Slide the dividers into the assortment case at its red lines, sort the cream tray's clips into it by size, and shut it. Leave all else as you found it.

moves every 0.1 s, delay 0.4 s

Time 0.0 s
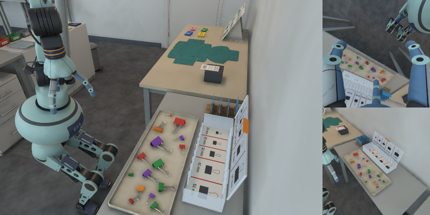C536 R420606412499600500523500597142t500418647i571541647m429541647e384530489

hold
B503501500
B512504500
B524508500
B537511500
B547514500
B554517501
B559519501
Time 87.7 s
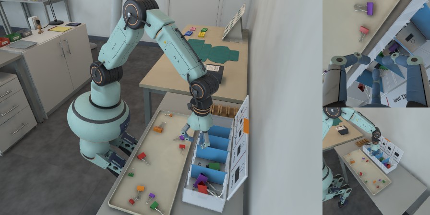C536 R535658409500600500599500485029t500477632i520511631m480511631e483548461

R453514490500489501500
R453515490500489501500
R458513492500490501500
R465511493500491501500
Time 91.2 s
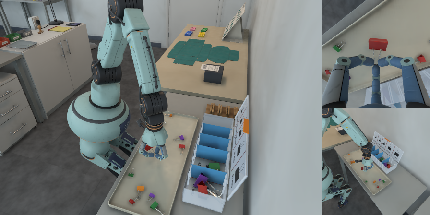C536 R498666401500600500597500522009t500486632i510507632m490505632e472544457

R549492507500503499500
R550497507500504500500
R550499507500504500500
R550502506500503499500
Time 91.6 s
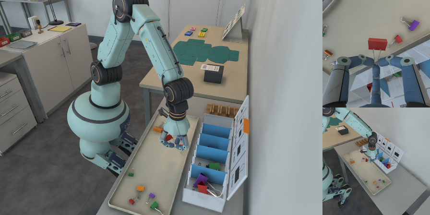C536 R517656404499600500599501517009t500486632i510506632m490506632e476544461

R546504506500503499500
R531512504
R514519502i497496497
R504514500
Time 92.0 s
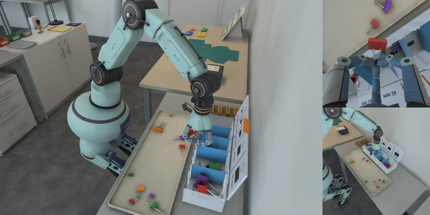C536 R539654406499600500599501511009t500486632i510506632m490506632e485550459

R500505500
Rt500503498
hold
Rt500502499i498498498m502499499
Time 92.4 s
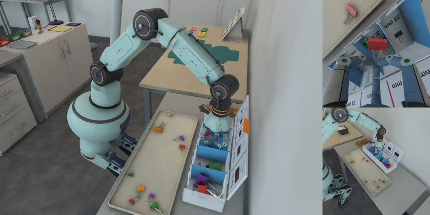C536 R553658408499600500600501509009t500486632i511506632m490506632e493558457

R500499500t500501500i499499500m501500500
R500497500t500499500i501500500m499501500
R500492500t500497500i503502500m497502500
R500488500t500494500i505503500m495503500
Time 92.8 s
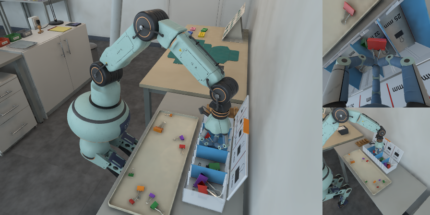C536 R553660408500600500600500509009t500486632i511506632m490506632e494558456

R500492500t500494500i507504500m492504500
R500497500
Rt500498500
hold
